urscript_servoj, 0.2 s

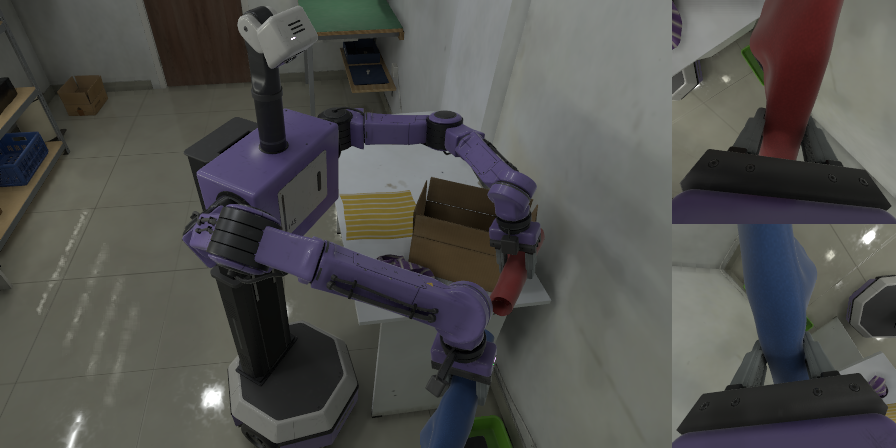R joints 138 23 29 79 119 71 90, 625 -239 358, 21 2 -98, -97 -8 -21, 50. L joints 94 28 97 79 45 106 106, 631 112 338, 31 -1 -95, 95 -3 31, 50. Torso joints 798. Base. Camera 627 -673 1102, -38 63 -68, 86 51 -1
servoj([2.4006, 0.4093, 0.4992, 1.3811, 2.0714, 1.2308, 1.5674]) # right
rq_move(120) # right
servoj([1.6361, 0.4846, 1.6885, 1.3828, 0.7824, 1.8431, 1.8438]) # left
rq_move(120) # left
set_torso([0.798])
set_base([0.000, 0.000, 0.0000])

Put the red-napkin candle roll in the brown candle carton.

servoj([2.4052, 0.4117, 0.4983, 1.3858, 2.0706, 1.2302, 1.5687]) # right
rq_move(147) # right
servoj([1.6382, 0.4855, 1.6884, 1.3868, 0.7815, 1.8454, 1.8456]) # left
rq_move(147) # left
set_base([0.000, 0.000, 0.0011])
